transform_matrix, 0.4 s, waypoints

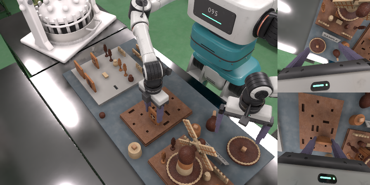R 508 56 94, 0 0 -100, 2 100 0, 63. L 380 360 181, 0 1 -100, 50 -86 -1, 128. Base. Camera 910 545 997, -36 -53 -77, -78 62 -6
right matrix: -1.000 0.025 0.003 0.508 0.025 1.000 0.005 0.056 -0.003 0.005 -1.000 0.094; gripper: 0.063
left matrix: 0.865 0.502 -0.002 0.380 0.502 -0.865 0.005 0.360 0.001 -0.006 -1.000 0.181; gripper: 0.128
base: 0.000 0.000 0.000

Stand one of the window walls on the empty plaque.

right matrix: -1.000 0.024 0.004 0.508 0.024 1.000 0.005 0.056 -0.004 0.005 -1.000 0.084; gripper: 0.059
left matrix: 0.865 0.502 -0.002 0.380 0.502 -0.865 0.005 0.360 0.001 -0.006 -1.000 0.180
